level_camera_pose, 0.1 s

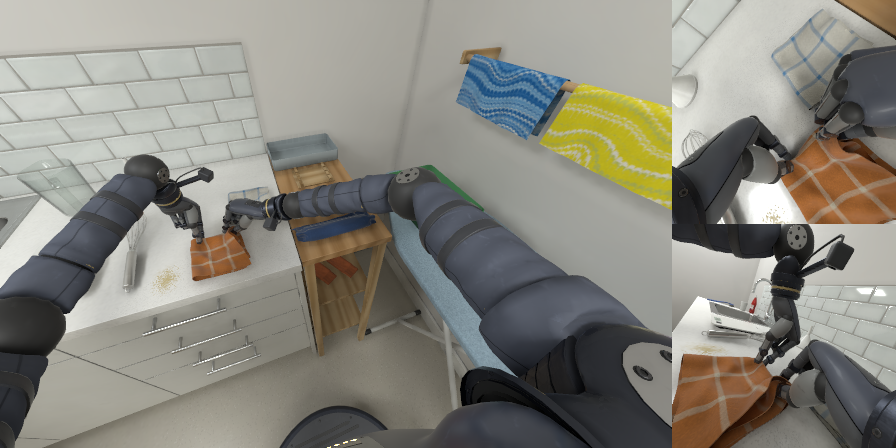R -307 492 454, -63 76 -16, -76 -56 31, 0, tips 15 37 125, 17 52 126, 6 45 63, -10 43 56, -22 42 51. L -377 494 431, 14 91 -40, 30 -42 -85, 0, tips 13 -37 125, 17 -52 126, 6 -45 63, -10 -43 56, -22 -42 51. Base. Head -20 46. Camera 1432, 0 72 70, 100 0 0
R423623364437576484424444531000t500500500i500500500m500500500r500500500l500500500 L406624358514591460530458415000t500500500i500500500m500500500r500500500l500500500 B500500500 E500500

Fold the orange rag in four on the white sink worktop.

R423623364437576484424445536000t503526490i505476489l501499500 L405624358515590458530456416000t505473489i505524489
